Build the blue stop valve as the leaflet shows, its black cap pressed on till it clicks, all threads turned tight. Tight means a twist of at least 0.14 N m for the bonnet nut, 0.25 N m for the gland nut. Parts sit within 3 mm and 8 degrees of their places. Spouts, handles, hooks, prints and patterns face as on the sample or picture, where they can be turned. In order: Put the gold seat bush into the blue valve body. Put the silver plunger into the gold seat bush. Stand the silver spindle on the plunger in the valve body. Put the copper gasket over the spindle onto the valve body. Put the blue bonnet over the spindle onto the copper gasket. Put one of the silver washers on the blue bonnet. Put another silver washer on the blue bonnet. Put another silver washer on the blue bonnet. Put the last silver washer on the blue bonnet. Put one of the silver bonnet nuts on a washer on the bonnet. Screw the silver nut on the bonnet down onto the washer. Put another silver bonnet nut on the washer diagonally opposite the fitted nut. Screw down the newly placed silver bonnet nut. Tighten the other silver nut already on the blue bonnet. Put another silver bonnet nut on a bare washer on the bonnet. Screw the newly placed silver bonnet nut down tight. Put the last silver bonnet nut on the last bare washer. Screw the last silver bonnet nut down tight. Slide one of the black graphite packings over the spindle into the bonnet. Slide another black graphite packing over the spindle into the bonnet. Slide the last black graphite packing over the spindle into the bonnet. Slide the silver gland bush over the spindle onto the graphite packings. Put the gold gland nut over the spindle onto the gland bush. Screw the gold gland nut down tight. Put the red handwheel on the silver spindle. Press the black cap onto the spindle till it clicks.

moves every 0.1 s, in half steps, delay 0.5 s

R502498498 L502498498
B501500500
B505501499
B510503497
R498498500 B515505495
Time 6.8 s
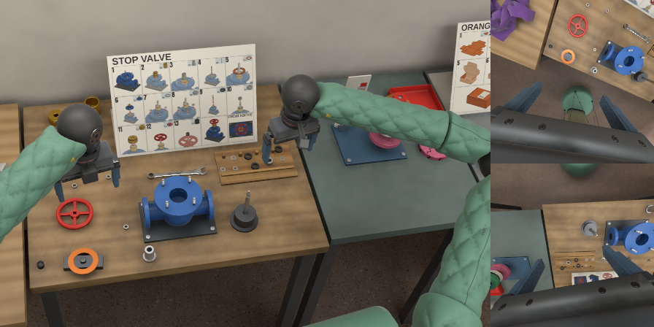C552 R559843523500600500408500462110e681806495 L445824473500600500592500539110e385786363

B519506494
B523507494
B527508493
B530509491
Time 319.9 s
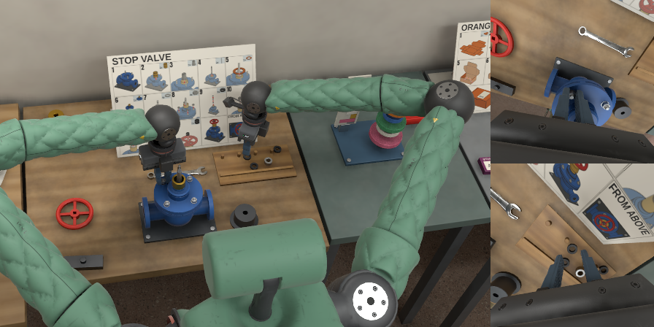C552 R541901573500600500534500594033e652799531 L482880524500600493600500508012e377796463

L498498496500390498500e499486492
L498498496500384498500
L498496496502384500500e499482490
L499498496502388500500
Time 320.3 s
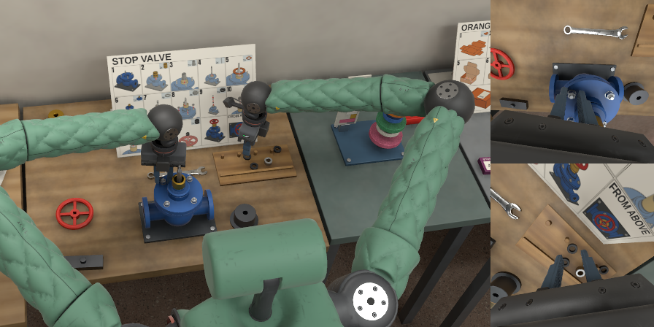C552 R541901573499600500534500594033e652800531 L482880524500600493599501515020e377796463

L499496496500388500500e505478495
L499496496500388500500
L499496496500394500500e510474499
L499498496502406498489
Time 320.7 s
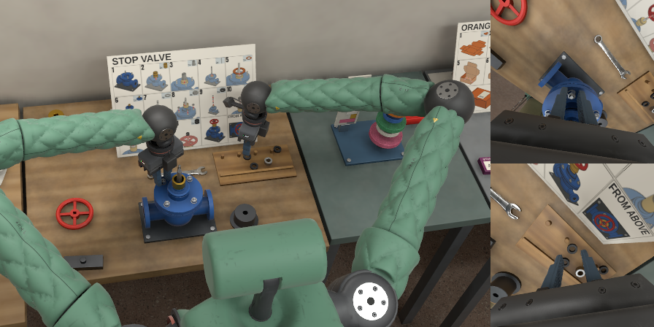C552 R541901573499600500534500594033e652800531 L482880523505600496558500582020e376792460

L498498496502440500500
L498498496500480500500
L500498498500534500500e501516510
L498498498500576500500
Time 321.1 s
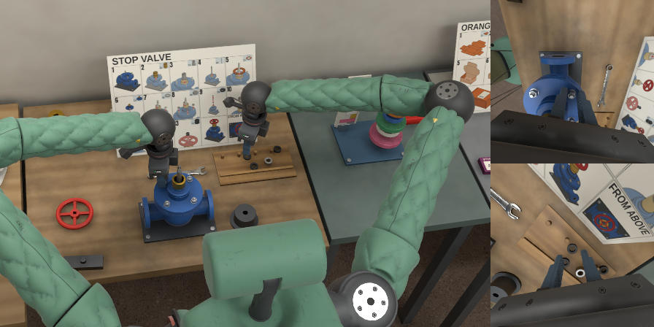C552 R541901573499600500534500594033e652800531 L482880523506600501483500598020e377786458

L500498500500602500496e496536517
L500498500500612500500
L500498500500612500500e501536520
L500498500500614500500
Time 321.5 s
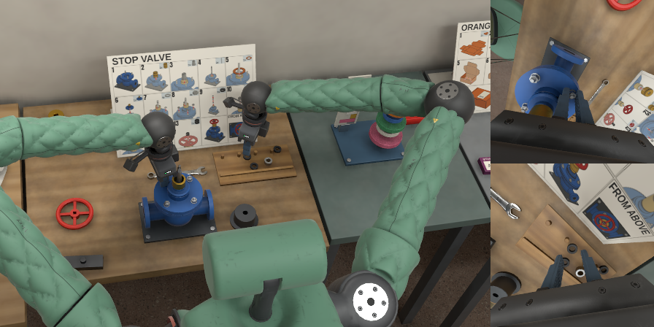C552 R541901573499600500534500594033e652800531 L482880523506600503466500594013e377784457

L500498500500616500500e503536522
L500496500500618500500
L500496500500614500500e507526521
L500496500500608500500
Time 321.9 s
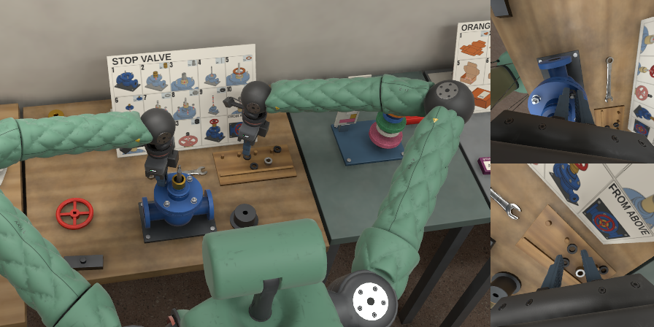C552 R541901573500600500534500594033e652800531 L482880523506600497539500592012e376790459

L500496498500580500510
L500496498500542500508
L500496498502494500500e505500505
L498498498502444500500e504490499
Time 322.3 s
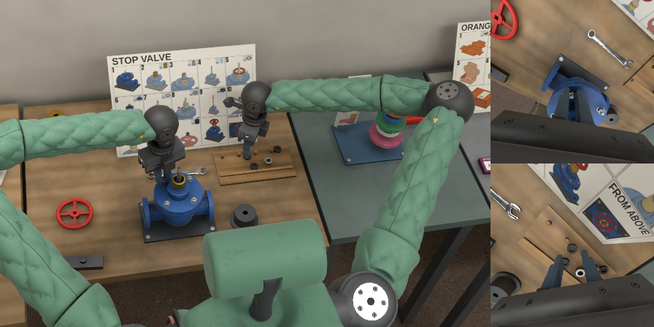C552 R541901573499600500534500594033e652800531 L482880523502600493594500534012e377796462

L498496498500408500500
L498498496500390498500e497492492
L498498496502384498500
L498498496502386500500e501482492
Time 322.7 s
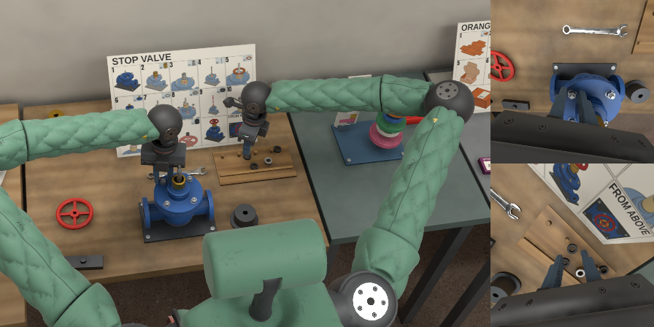C552 R541901573499600500534500594033e652799531 L482880523500600493600500502020e377797463

L499498496500386500500
L499496496500388500500e505480495
L499496496500390498500
L499496496500394500500e510476499
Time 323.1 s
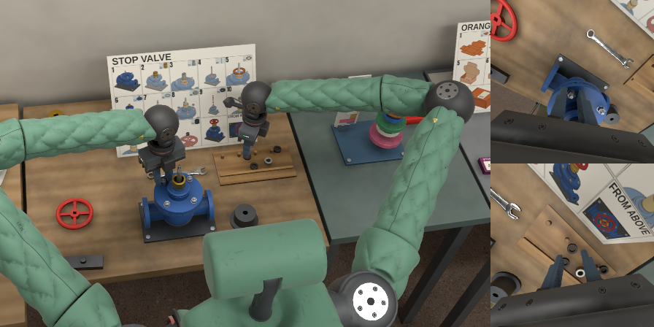C552 R541901573499600500534500594033e652799531 L482880524505600495573500568020e376793460

L499498496500404500500
L499498496502442500500
L500498498502476500500
L498496498500496500500
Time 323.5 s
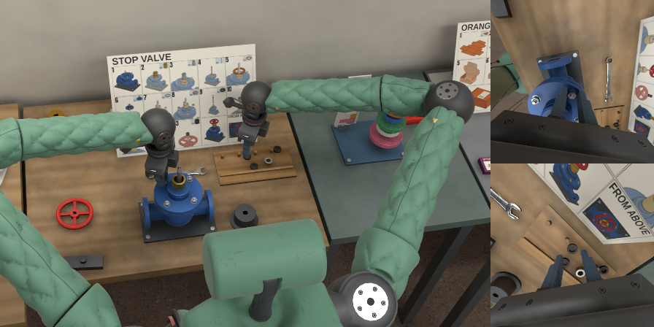C552 R541901573499600500534500594033e652800531 L482880523507600500502500600020e376788458

hold
hold
L500498498500498500489
L500498498500504500500
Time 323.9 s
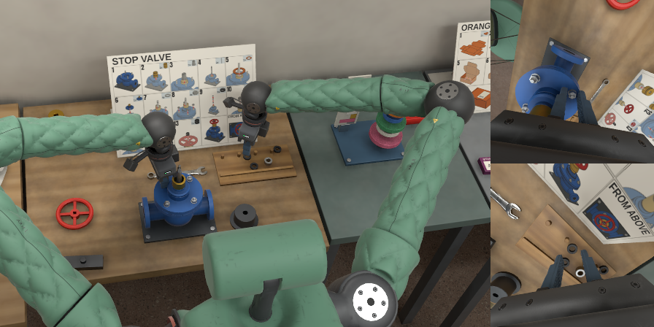C552 R541901573499600500534500594033e652800531 L482880523506600503458499591020e378784457

L500498498500538500500e499516510
L498498498500576500500
L498498498500600500500e494536513
L498498500500610500496
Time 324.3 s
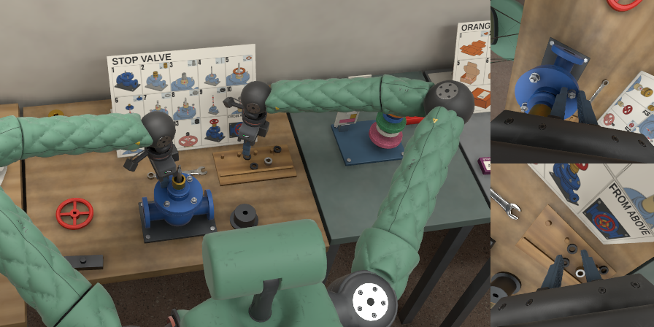C552 R541901573499600500534500594033e652800531 L482880523506600503457500590020e378784457

L500498500500612500500e498534518
L500498500500612500500
L500498500500616500500e503534522
L500498500500618500500e505532522
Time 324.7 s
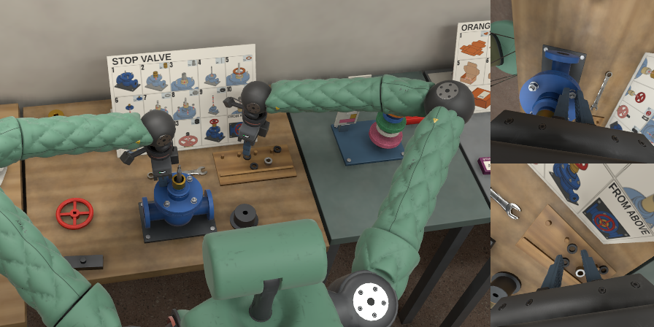C552 R541901573499600500534500594033e652800531 L482880523506600499511500599012e377787458

L500498500500612500500
L500498500500606500500e509524521
L500498500500580500510
L500498500500544500508
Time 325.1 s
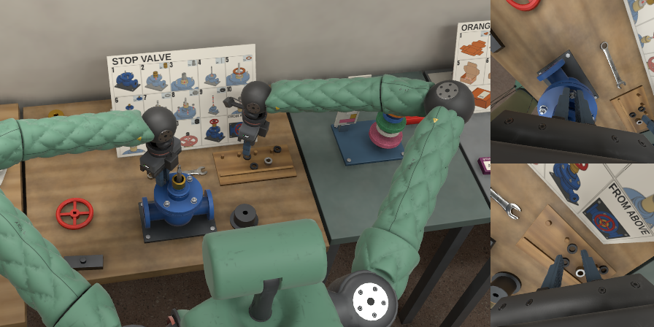C552 R541901573499600500534500594033e652800531 L482880523504600495573500568012e376793461

L500498500500494500500
L498496498502442500500e500496498
L498496496502406500500
L498496496500390500500e497486490
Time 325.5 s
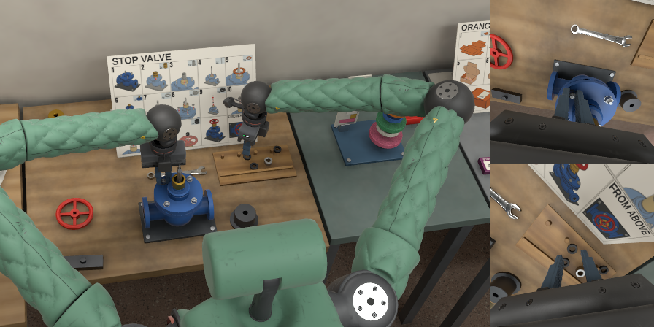C552 R541901573499600500534500594033e652799531 L482880523500600493600500503012e377797463

L498498496500386498500
L498496496502384500500e501482492
L498498496502386500500
L499498496500386500500e505476495
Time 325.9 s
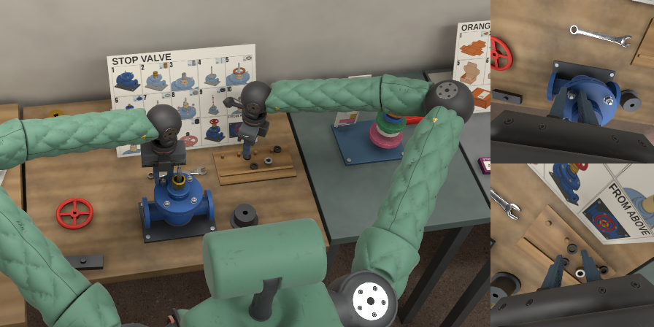C552 R541901573499600500534500594033e652799531 L482880524502600494594500533022e377795462

L499498496500386498500
L499496496500394500500e510476499
L499496496502404500489
L499498496502440500500
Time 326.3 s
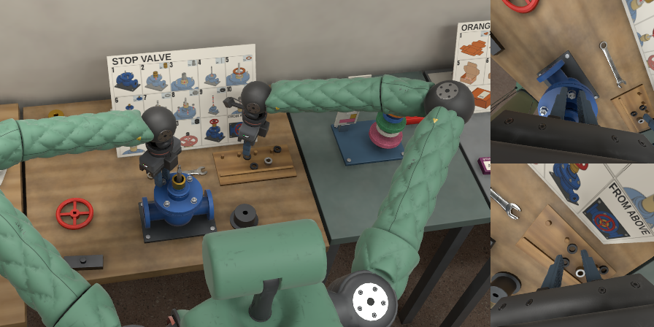C552 R541901573499600500534500594033e652799531 L482880523506600498541500591020e376791459

L500498498500480500500
L498498498500532500500e499514508
L498498498500576500500
L498498500500602500500e494538515
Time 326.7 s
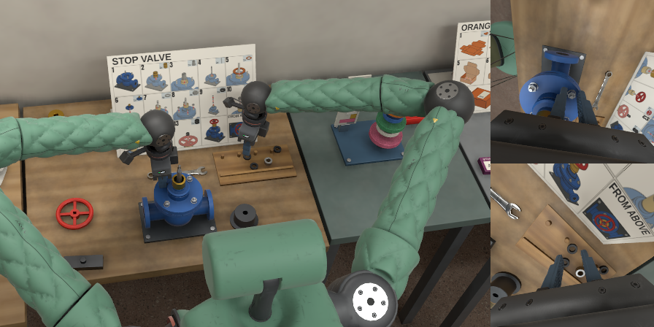C552 R541901573499600500534500594033e652800531 L482880523506600502467500595020e377784457

L500498500500612500496
L500498500500612500500e501536520
L500498500500616500500
L500498500500616500500e505532522
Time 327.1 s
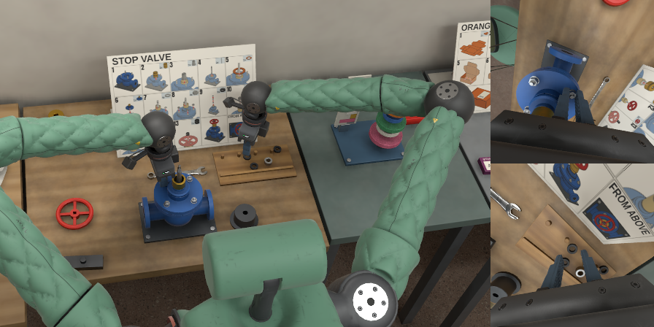C552 R541901573499600500534500594033e652800531 L482880523506600501491500600013e377786457

L500496500500620500500
L500496500500616500500e509528523
L500496500500606500500
L500496498500580500510
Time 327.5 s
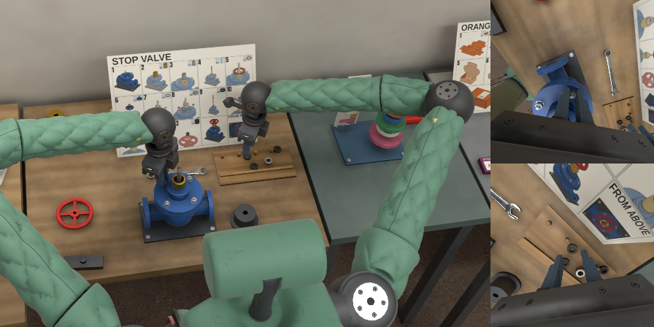C552 R541901573499600500534500594033e652799531 L482880523505600496556500583012e376792460

L500496498500546500508
L500496498500494500500e505502505
L498498498500442500500e504492499
L498498498502408500500
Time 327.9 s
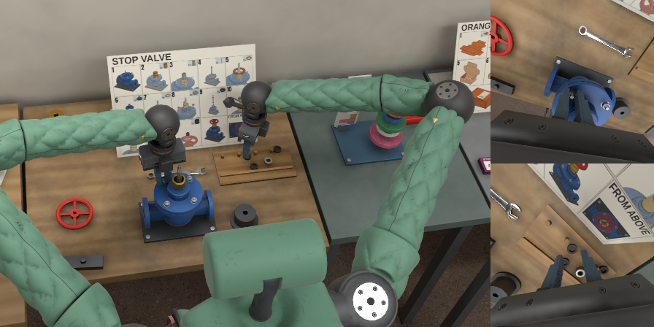C552 R541901573499600500534500594033e652799531 L482880523500600493600500509012e377796463

L498498496502392500500e497490492
L498498496500386500500
L498496496500384500500e499482492
L499498496500388498500
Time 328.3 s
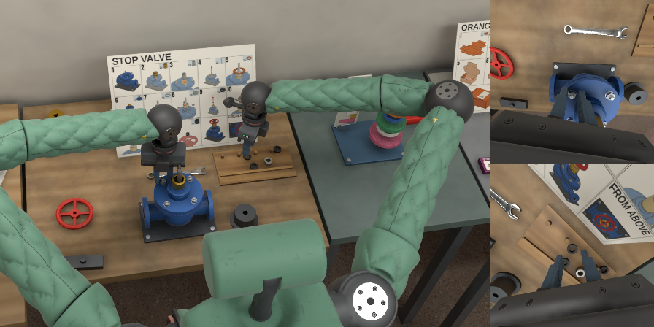C552 R541901573499600500534500594033e652800531 L482880524501600493597500524020e377796463

L499496496502386500500e503478494
L499498496500390500500e508476497
L499496496500392500500
L499496496502406500500e510480501
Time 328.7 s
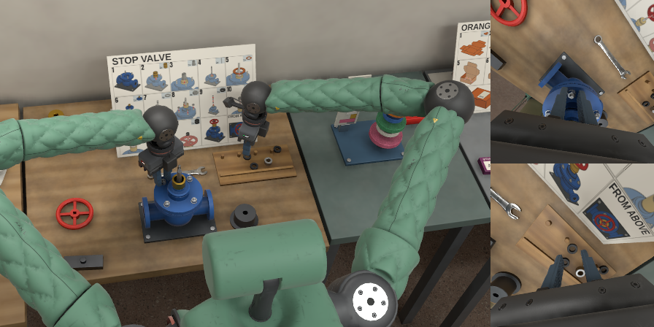C552 R541901573499600500534500594033e652800531 L482880523505600496558500581020e376792460

L499498496502438500500
hold
L498498498
hold
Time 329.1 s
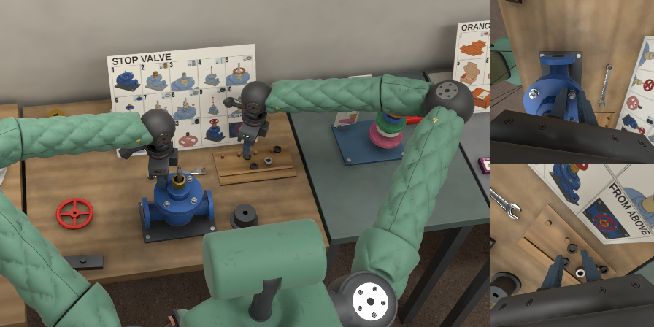C552 R541901573499600500534500594033e652800531 L482880523506600501484500599020e377786458

L498498498500500500489
L499498496500498500500
L499498496500504500500
L500496498500538500500
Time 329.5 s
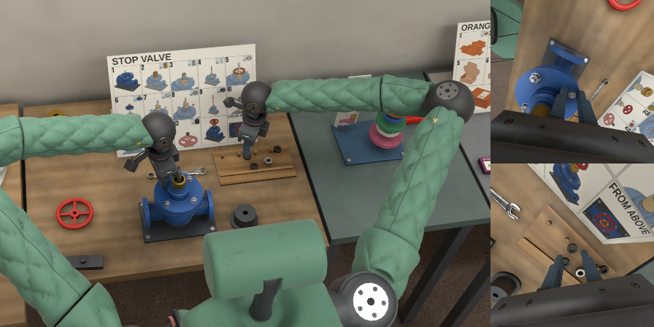C552 R541901573499600500534500594033e652800531 L482880523506600503458499591020e378784457

L500496500500576500500e493530511
L500496500500602500500
L500496500500612500496e496538517
L500496500500612500500e500534518
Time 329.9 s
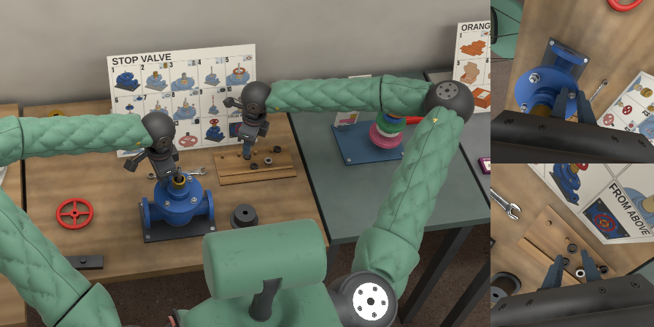C552 R541901573499600500534500594033e652800531 L482880523506600503460500592013e378784457

L500496500500614500500
L500496500500614500500e505532522
L500496500500616500500
L502496500500614500500e509526523
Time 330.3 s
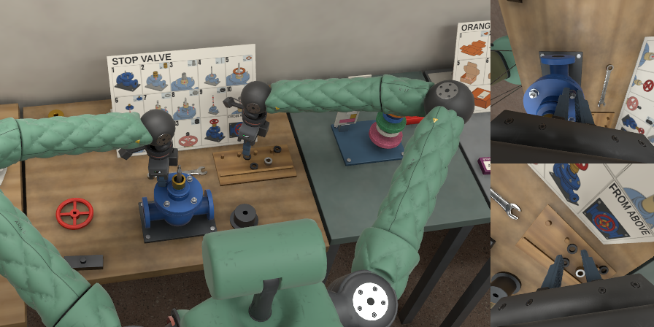C552 R541901573500600500534500594033e652800531 L482880523506600499520500598012e376789458

L500496498500606500500
L500496498500580500510
L500496498500542500508
L500496498500492500500e505500505
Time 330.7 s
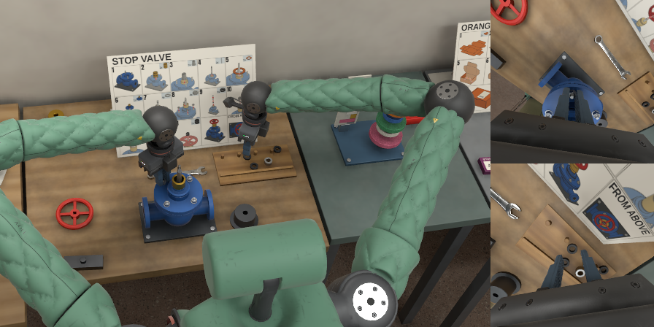C552 R541901573499600500534500594033e652799531 L482880523503600494590500543012e376795461

L498498498500442500500e502492500
L498498498500406500500
L498498496500390500500e497490492
L498498496502384500500
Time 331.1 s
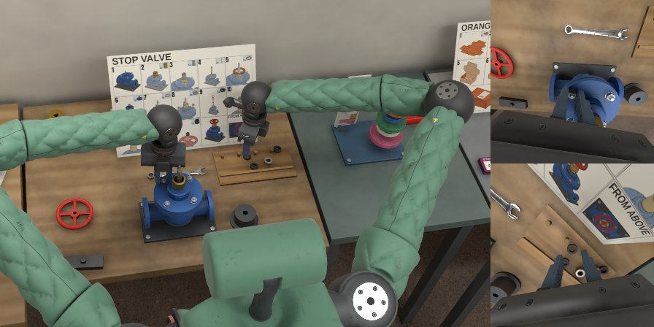C552 R541901573499600500534500594033e652799531 L482880524500600493600500498022e377798463

L498496496502384500500e499482490
L499498496500388498500
L499496496500388498500e503478494
L499498496500388500500
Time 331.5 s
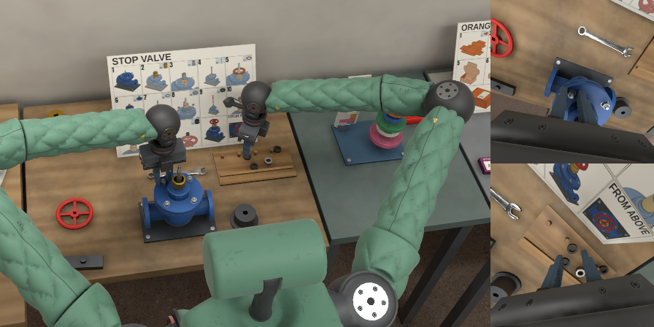C552 R541901573499600500534500594033e652800531 L482880523503600494586501551020e376795462

L499496496502392500500e512474498
L499498496502404500489
L499496496500440500500
L500496498500480500500
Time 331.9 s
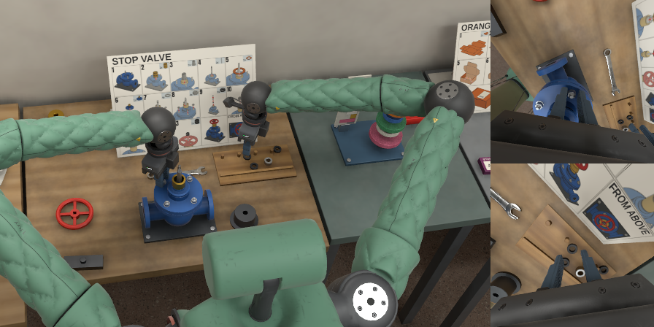C552 R541901573499600500534500594033e652800531 L482880523507600498522500598020e376790459

L498496498500532500500e499514508
L498496498500574500500
L498496498500598500496e494536513
L498496500500606500500
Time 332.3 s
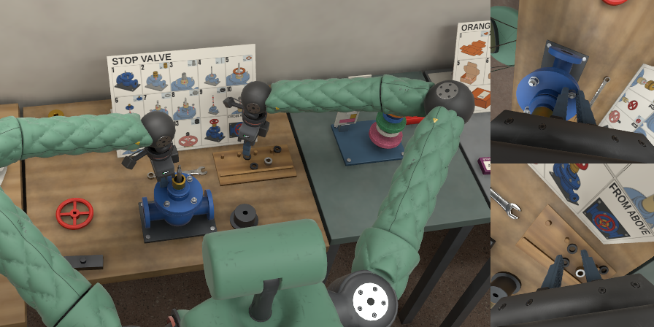C552 R541901573499600500534500594033e652800531 L482880523506600503458500591013e378784457

L498496500500606500500e500534518
L500496500500596500510
L500496500500564500508
hold
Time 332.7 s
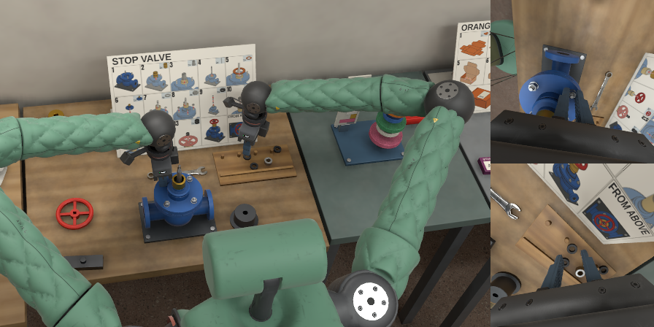C552 R541901573499600500534500594033e652800531 L482880523506600500499500600012e376787458

L500498498500474500500e502500504
L499498496500430500500
L499498496502402500500e503482496
L498498496502392500500
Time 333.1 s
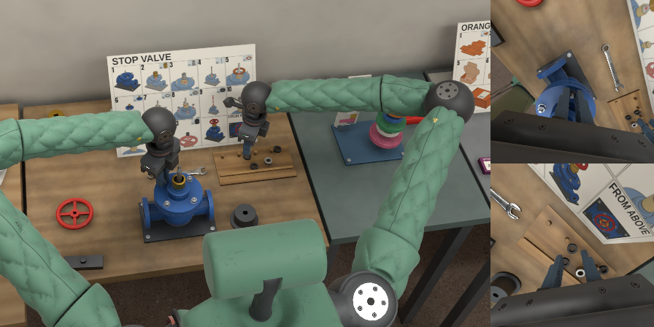C552 R541901573499600500534500594033e652799531 L482880523505600496558500581022e376792460

L498496496500396500500e508476497
L498496496500404498500
L499496496500436500500
hold
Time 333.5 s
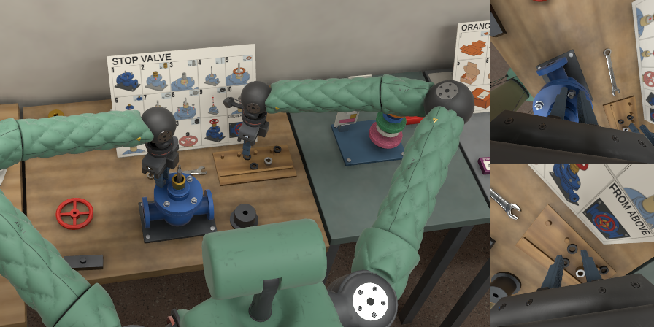C552 R541901573499600500534500594033e652800531 L482880523506600499523500597020e376789459

L500498498500494500500
hold
L500498498502500500486
hold
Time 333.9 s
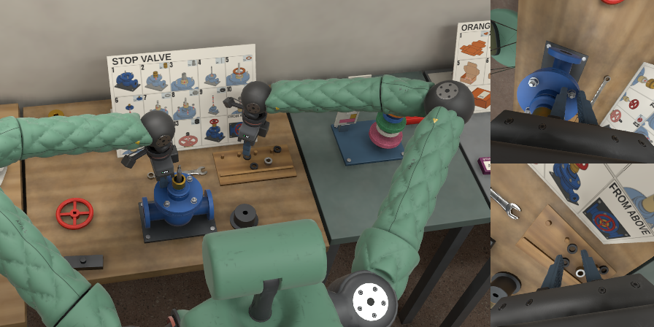C552 R541901573499600500534500594033e652800531 L482880523506600503460500592020e377784457

L499498496500504500500
L498498496500518500500e501506506
L498498498500534500500
L498496498500544500500
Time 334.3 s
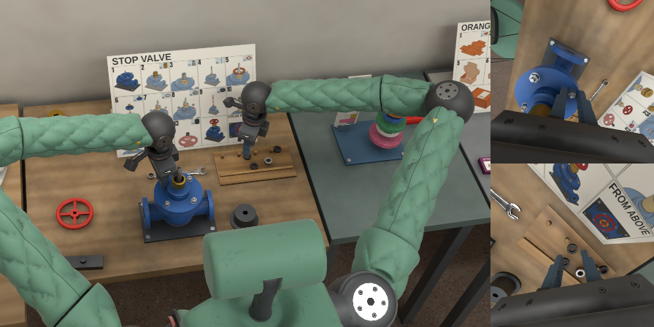C552 R541901573500600500534500594033e652800531 L482880523506600503457499590020e377784457

L498496498500546500500
L498496498500548500500
L498496498500548500500
L500496498500548500500e502516512
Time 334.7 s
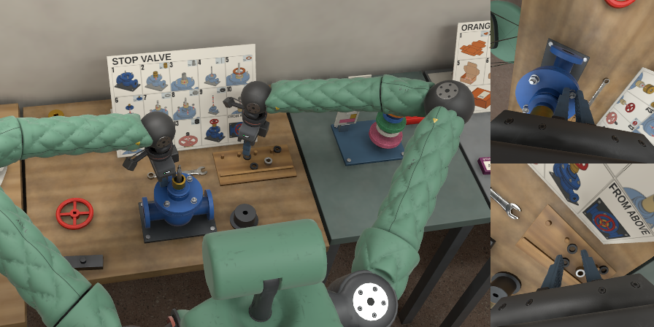C552 R541901573499600500534500594033e652800531 L482880523506600502469500595012e377784457

L500496498500546500500
L500496498500548500500
L498496498500548500500
L498496498500548500500
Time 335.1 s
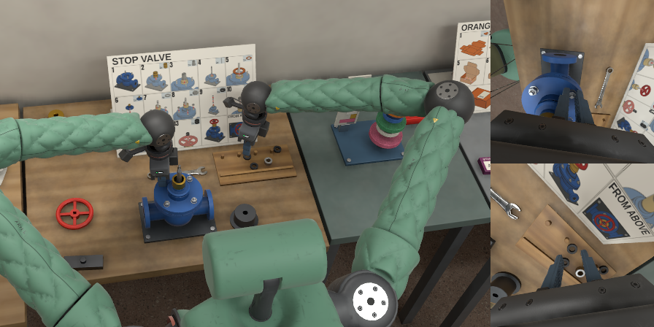C552 R541901573499600500534500594033e652800531 L482880523507600500502500600012e376788458

L500496498500548500500e506514513
L498498496500496500500
hold
hold
